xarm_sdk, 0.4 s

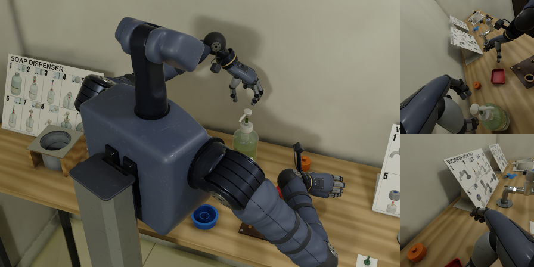R 592 -173 976, 59 39 -71, 56 -83 0, 96, tips 16 -23 117, 21 117 117, 4 117 119, -13 118 115, -28 113 96. L 582 137 1156, 0 0 -100, -52 85 0, 45, tips 15 -17 124, 24 -76 125, 6 -77 125, -10 -41 65, -21 -39 59. Base. Camera -577 -716 2201, 57 52 -64, 67 -74 -1
right.set_servo_cartesian([592.4, -172.6, 975.8, 180.0, -44.9, 34.0])
right.set_gripper_position(850)
right.move_thumb(15.5, -23.5, 116.5)
right.move_index(21.4, 117.3, 117.1)
right.move_middle(3.6, 117.2, 118.7)
right.move_ring(-12.8, 117.7, 115.2)
right.move_little(-27.9, 112.6, 96.3)
left.set_servo_cartesian([582.3, 136.9, 1155.6, -179.9, 0.2, -148.6])
left.set_gripper_position(394)
left.move_thumb(14.8, -16.7, 124.4)
left.move_index(24.3, -75.9, 125.2)
left.move_middle(6.0, -76.6, 125.5)
left.move_ring(-9.6, -40.5, 65.4)
left.move_little(-21.3, -39.3, 59.2)
base.move(0.0, 0.0, 0.0)

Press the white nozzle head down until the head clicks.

right.set_servo_cartesian([591.7, -172.3, 976.4, 179.9, -45.0, 34.0])
right.set_gripper_position(849)
right.move_thumb(15.4, -23.7, 116.4)
right.move_middle(3.6, 117.2, 118.6)
right.move_ring(-12.7, 117.8, 115.1)
right.move_little(-28.4, 114.8, 94.3)
left.set_servo_cartesian([534.9, 145.6, 1181.0, -180.0, -0.1, -148.6])
left.set_gripper_position(392)
left.move_thumb(14.9, -16.4, 124.4)
left.move_index(24.2, -75.9, 125.1)
left.move_middle(5.9, -76.7, 125.4)
left.move_ring(-9.6, -40.6, 65.6)
left.move_little(-21.0, -39.1, 59.4)
base.move(0.2, 0.0, 0.0)
